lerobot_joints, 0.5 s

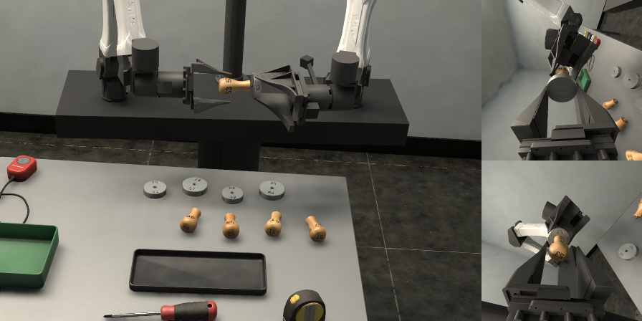R joints 20 4 151 -66 20 -111, 357 -36 245, 0 100 1, 36 0 -93, 56. L joints 17 12 138 -61 24 104, 349 33 249, 12 -99 1, -22 -3 -97, 52. Camera 1859 -113 1035, -84 7 -54, 4 100 5
{"right_j1.pos": 20.2, "right_j2.pos": 4.2, "right_j3.pos": 150.6, "right_j4.pos": -65.6, "right_j5.pos": 20.4, "right_j6.pos": -110.6, "right_grip.pos": 75, "left_j1.pos": 16.7, "left_j2.pos": 12.1, "left_j3.pos": 137.7, "left_j4.pos": -60.9, "left_j5.pos": 23.5, "left_j6.pos": 104.0, "left_grip.pos": 70}

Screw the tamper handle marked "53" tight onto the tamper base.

{"right_j1.pos": 20.9, "right_j2.pos": 4.3, "right_j3.pos": 150.6, "right_j4.pos": -65.6, "right_j5.pos": 21.8, "right_j6.pos": -110.7, "right_grip.pos": 72, "left_j1.pos": 16.7, "left_j2.pos": 12.1, "left_j3.pos": 137.7, "left_j4.pos": -60.9, "left_j5.pos": 23.5, "left_j6.pos": 104.0, "left_grip.pos": 64}
